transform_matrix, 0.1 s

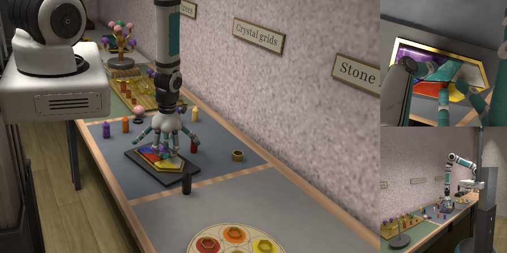R 370 214 854, 0 0 -100, -25 -97 0, 38, tips 0 -27 147, 110 -36 132, 16 22 147, -16 22 146, -108 -35 134. Base. Camera 104 -775 1480, 29 84 -46, 95 -30 6
matrix: 0.967 -0.253 0.004 0.370 -0.253 -0.967 -0.001 0.214 0.004 0.000 -1.000 0.854; gripper: 0.038; thumb: 0.000 -0.027 0.147; index: 0.110 -0.036 0.132; middle: 0.016 0.022 0.147; ring: -0.016 0.022 0.146; little: -0.108 -0.035 0.134
base: 0.000 0.000 0.000

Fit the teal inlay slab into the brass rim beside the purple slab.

matrix: 0.967 -0.253 0.004 0.371 -0.253 -0.967 -0.001 0.213 0.004 0.000 -1.000 0.867; index: 0.112 -0.037 0.130; ring: -0.016 0.022 0.147; little: -0.110 -0.036 0.132
